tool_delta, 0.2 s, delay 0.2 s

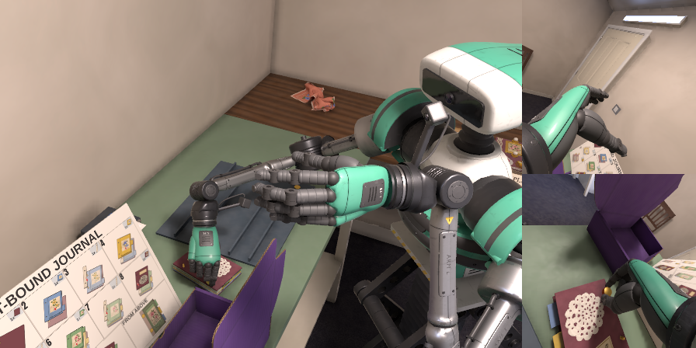R -70 938 913, -1 100 1, 13 1 -99, 4, tips 14 34 124, 15 63 125, 7 43 69, -10 40 61, -21 40 56. L 52 369 563, -89 11 44, 45 22 86, 96, tips 15 12 123, 21 -106 124, 4 -106 125, -13 -107 122, -28 -104 102. Base. Camera 979, 3 56 83, 100 -6 0

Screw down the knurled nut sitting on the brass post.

R503502503500501596496t503511497i502486496m500500496r500501496l500501497 L500500501500500500500 B500500500
